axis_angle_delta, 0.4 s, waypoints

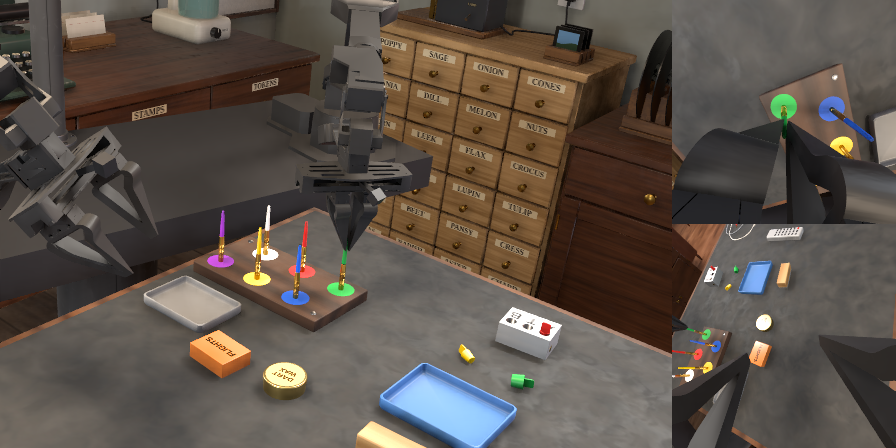R 514 -234 201, 42 49 -77, 62 -77 -15, 66. L 454 120 94, 0 -1 -100, -42 -91 1, 4. Camera 1185 -601 597, -65 63 -42, 65 75 10

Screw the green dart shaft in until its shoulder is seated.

right position: 0.0 0.0 0.0; rotation: 0.14 -0.91 0.40 0.1
left position: 0.0 0.0 0.0; rotation: 0.00 0.00 1.00 1.2; gripper: 1.9
